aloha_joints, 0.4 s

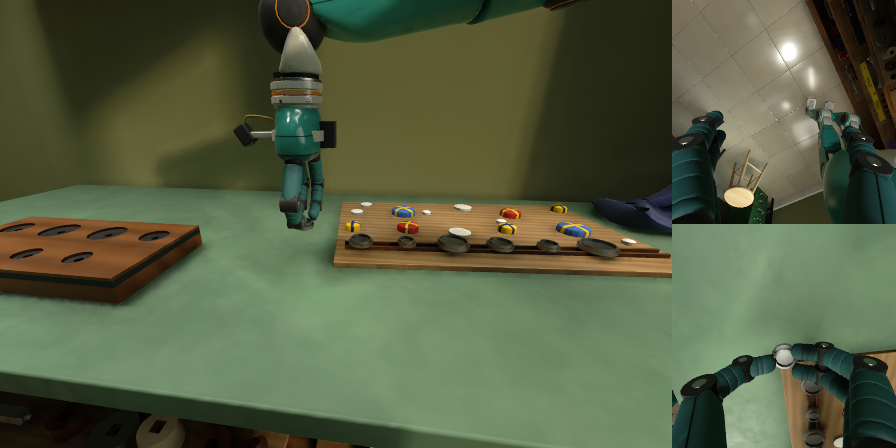R joints 97 77 -78 112 91 -78 104, 473 -254 63, 0 -1 -100, 68 -73 1, 14, tips 0 -17 130, 12 15 131, -12 15 131. L joints -43 96 101 119 -61 115 -48, 272 425 312, -1 1 -100, 12 -99 -1, 126, tips 0 75 145, 12 -74 147, -12 -74 147. Torso joints 410. Base. Head -40 21. Camera 171 -60 198, 71 -60 -36, -64 -77 0
[-0.747, 1.673, 1.761, 2.075, -1.057, 2.012, -0.835, 1.00, 0.000, 0.075, 0.145, 0.012, -0.074, 0.147, -0.012, -0.074, 0.147, 1.698, 1.348, -1.366, 1.951, 1.589, -1.368, 1.813, 0.11, 0.000, -0.017, 0.130, 0.012, 0.015, 0.131, -0.012, 0.015, 0.131, 0.410, 0.000, 0.000, 0.000, -0.698, 0.368]

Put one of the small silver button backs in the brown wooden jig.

[-0.744, 1.673, 1.766, 2.072, -1.054, 2.017, -0.834, 1.00, 0.000, 0.075, 0.145, 0.012, -0.074, 0.147, -0.012, -0.074, 0.147, 1.801, 1.058, -1.378, 1.710, 1.599, -1.427, 1.888, 0.00, 0.000, -0.012, 0.127, 0.012, 0.010, 0.129, -0.012, 0.010, 0.129, 0.409, 0.000, 0.000, 0.000, -0.697, 0.368]
